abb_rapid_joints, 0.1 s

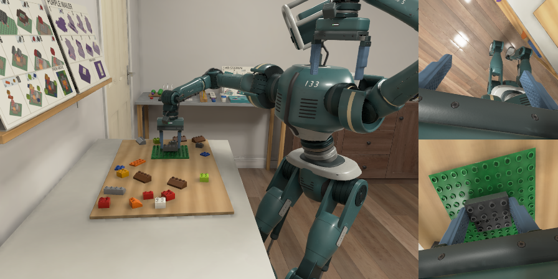R joints 106 92 -117 110 -94 79 -41, 348 -465 851, 1 0 -100, 86 -51 1, 62. L joints 156 52 -112 99 134 -115 49, 325 273 1236, 0 0 -100, 0 -100 0, 110. Torso joints 346. Base. Camera 1059 747 1310, -58 -76 -29, -80 60 3
T_ROB_R: MoveAbsJ [105.7,91.7,-116.9,109.7,-94.4,79.2,-41.0], vmax, fine, tool0;
T_ROB_R: g_MoveTo 62.3;
T_ROB_L: MoveAbsJ [156.2,52.4,-112.4,99.0,134.3,-115.0,48.8], vmax, fine, tool0;
T_ROB_L: g_MoveTo 110.0;
Set_torso [346.3];
Set_base [0.0,0.0,0.0];

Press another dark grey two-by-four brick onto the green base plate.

T_ROB_R: MoveAbsJ [104.5,91.2,-117.7,109.1,-94.9,77.2,-40.9], vmax, fine, tool0;
T_ROB_R: g_MoveTo 49.4;
Set_base [-0.1,0.0,0.0];
